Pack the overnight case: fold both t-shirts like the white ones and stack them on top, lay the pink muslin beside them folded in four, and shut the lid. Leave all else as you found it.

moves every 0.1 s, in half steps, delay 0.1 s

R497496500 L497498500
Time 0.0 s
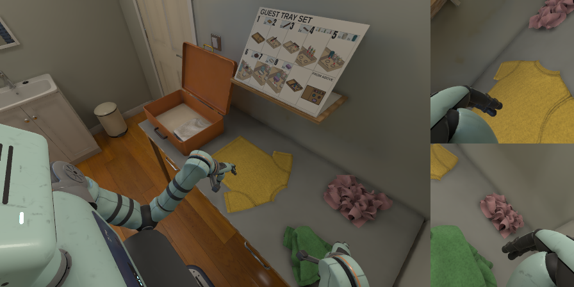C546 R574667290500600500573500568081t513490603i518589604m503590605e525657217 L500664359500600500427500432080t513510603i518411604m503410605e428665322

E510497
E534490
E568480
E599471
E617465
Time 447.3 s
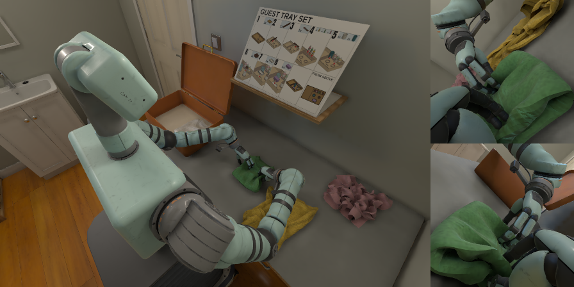C546 R543703385486597520446476580001t513534603i518549606m500547605e525660299 L525704406514598489425518563039t513487604i518434605m504434606e433657411

hold
hold
Li500500499
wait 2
L499506499499502499500t500499500m500501500
L500506497497502497500t500491499i500506499m500503499
L501506496496500496500t501478496i500514498m500507499
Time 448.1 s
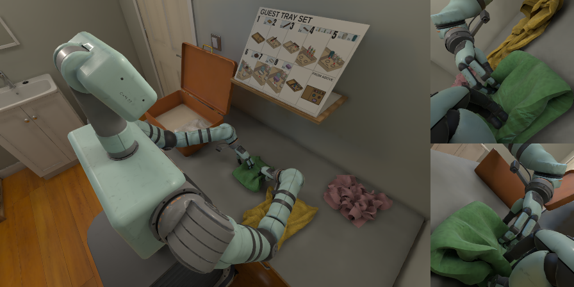C546 R543703385486597520446476580001t513534603i518549606m500547605e525660299 L525704406514598489425518564039t513487604i517435605m503435605e433657411

L503506494496500496500t502473493i500516497m500508498
L503504494496500496500t503469488i500521494m500512497
L498502496496500496500t503473486i499521492m500514496
R497498500 L497502497497500495500t502481490i499518493m500512497
L499502499497500495500t503481490i499520492m500510498
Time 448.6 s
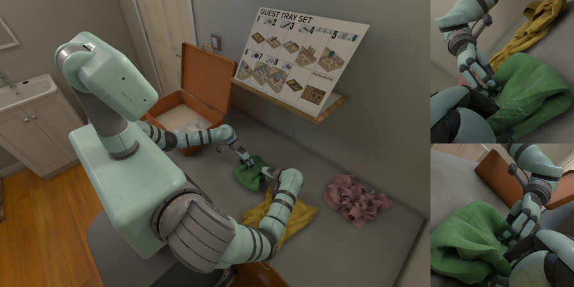C546 R544703385486597520446476580001t513534603i518549606m500547605e525660299 L526704405518597484426524563001t514461599i516448603m503447602e433658409

L500502497496500496500t503480489i501522491m501509498
L501504496496500496500t502478487i498522490m501510497
L501504496496500496500t502477486i494522490m501511496
L501502496497500497500t503477486i498524489
L501504496497500497500t504476485m500511496
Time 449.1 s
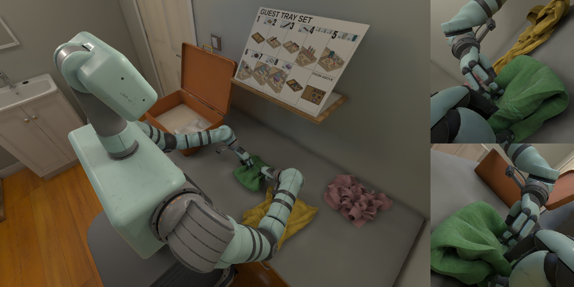C546 R543703385486597520446476580001t513534603i518549606m500547605e525660299 L527704404522595481427530562000t514462600i518449604m504450603e434658408

L500504494497500494500t503475485i498524488
Lt503474484i498525487m500511495
Lm501511495
L500504497
hold
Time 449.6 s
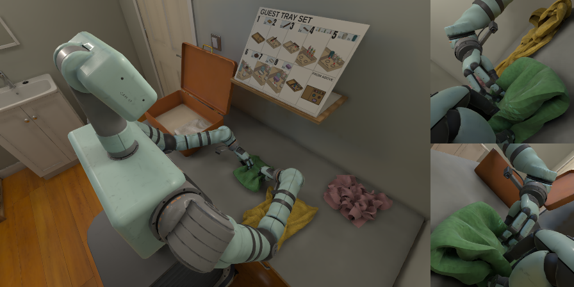C546 R543703385486597520446476580001t513534603i518549606m500547605e525660299 L527704404525594479428533561000t514462600i517450605m504451604e433659407

hold
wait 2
R499494499 L500498497500500503500
R499488499 L500492497502500504500
R499482499 L498484496
R499478499 L497476497503500503500m499511495
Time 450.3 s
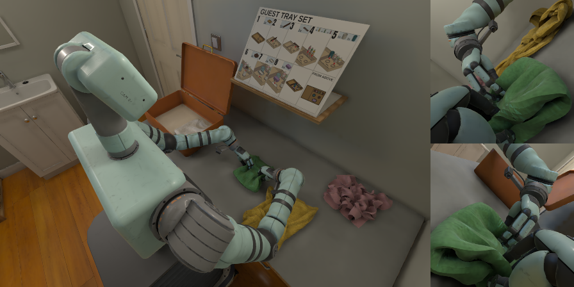C546 R543701385486597520446476580001t513534603i518549606m500547605e525660298 L527703404524595480427531561000t514462600i517450605m505451604e433658408

R499476499 L499472499504500504500t504473484
R499476499 L499470499502500504500
R499476499 L499472499502500504500t504473483i499526487m501512495
R499476499 L499474499503500503500t504473482i499527486m501512494
R499476499 L499472499503500503500t504472482
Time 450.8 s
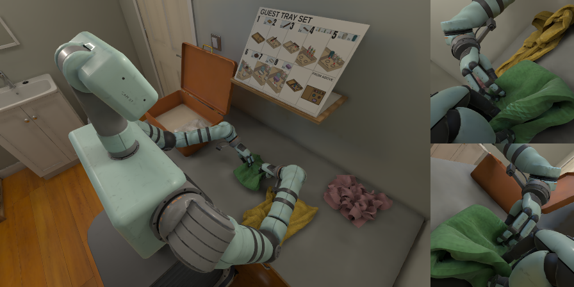C546 R544696385486597520446476580001t513534603i518549606m500547605e527660297 L527697404520596482427527562000t514462601i517449605m503452605e432657411

R499478499 L499472499502500504500i499528486m501512494
R499482499 L497478500502500504500
R499486499 L499484499
L499490499t504471481i499528485m501512494
hold
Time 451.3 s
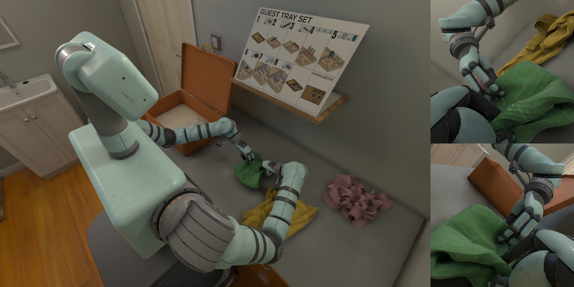C546 R544691385486597520446476580001t513534603i518549606m500547605e528659297 L527692404518597484426524563000t514462602i517450606m504453604e432656413

R497496500
hold
Lt503470481
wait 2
Lm499513493
hold
Li498529485
hold
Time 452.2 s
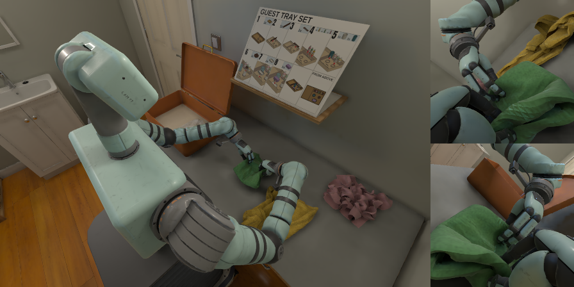C546 R543691385486597520446476580001t513534603i518549606m500547605e528659297 L527691404518597484426524563000t515463602i518450606m504453605e432656413

R499496499501500499500
R499486499503500497500 L500486500504500498500t503469480i498529484
R499472499501500496500e500500503 L500472500505500497500
R499458501504500493500 L497458503507500495500
R497448506505500491500 L496448504508500494500m500513493
R493444507505500488500 L496444504510500492500
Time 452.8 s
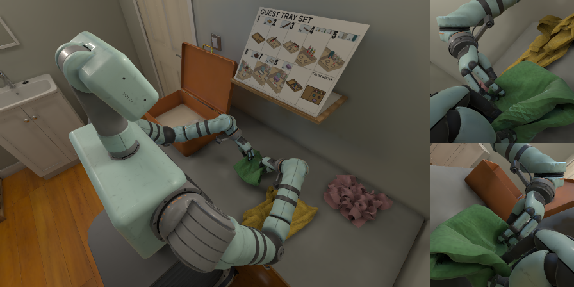C546 R544685386491597522445476580001t513534603i518549606m500547605e528659296 L527685404520597488426523564000t515463602i518450606m505453605e432655415

R492444509507500490500 L495444506510500492500
R492444509505500491500 L493444507510500492500
R490446508505500491500 L490446508508500494500t503469479
R488448508505500494500 L489448509507500495500
R485448511504500496500 L486448512505500494500
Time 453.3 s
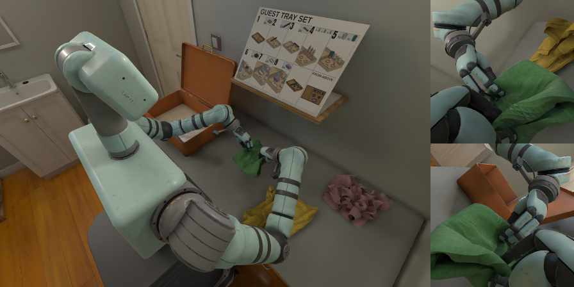C546 R542670388500596527443478579001t513534603i518549606m500547605e532657296 L526670407527596497428522566000t516463602i518450606m507453605e429652420

R482448517504500496500e505490521 L482448514504500496500
R480450519504500496500 L480450517504500496500
R478450521507500495500 L477450522504500496500
R476452521507500495500 L476452524504500496500
R473452524504500496500 L476452524504500496500
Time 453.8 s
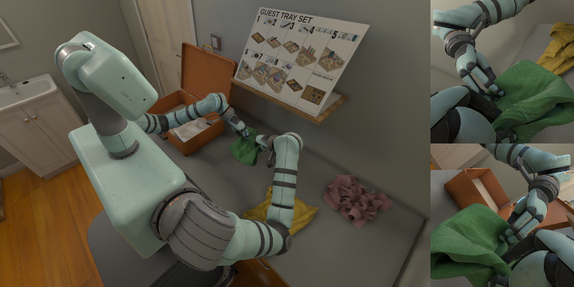C546 R537657394504595531442477578001t513534603i518549606m500547605e534654301 L521657412531595501429522566000t516463602i518450606m507453605e425647427

R472454526504500496500 L474454525504500496500
R476464521504500496500 L476464521504500496500
R482472517 L481474515
R490484508503500500500 L490484508501500499500
hold
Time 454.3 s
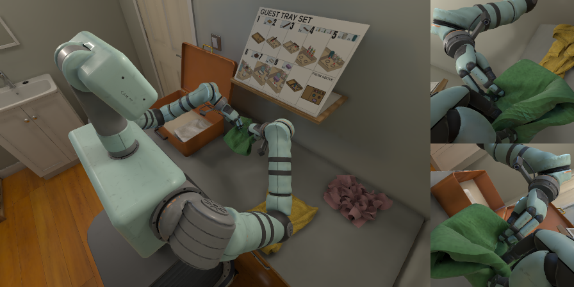C546 R531648400507594534441477577001t513534603i518549606m500547605e536650308 L515648418534594504429523567000t516463602i518450606m507453605e420642432

hold
R500496497
hold
hold
hold
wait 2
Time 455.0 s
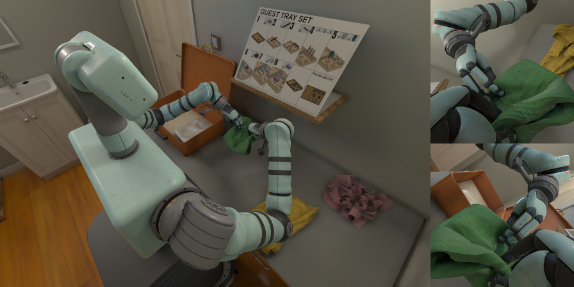C546 R531648400507594534441476577001t513534603i518549606m500547605e536650308 L515648418534594504429523567000t516463602i518450606m507453605e420641433

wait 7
B500504500
B500512500
B500523500
B500533500
B500542500
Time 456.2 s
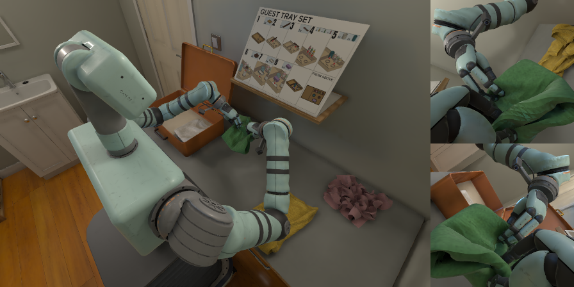C546 R529648403506593535441475577001t513534603i518549606m500547605e532650312 L513647421534594505429522567000t516463602i518450606m507453605e416641437

L490498508 B500549500
B500556500
B500561500
B500565500
B500567500
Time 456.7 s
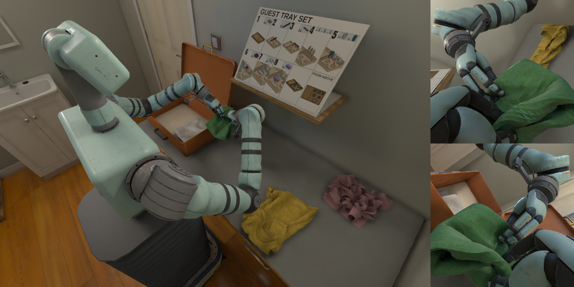C546 R510648425507594535441476577001t513534603i518549606m500547605e514650333 L493648443534594504429523567000t516463602i518450606m507453605e397641458

B500567500
B500565500
B500562500
B500558499
B500551499
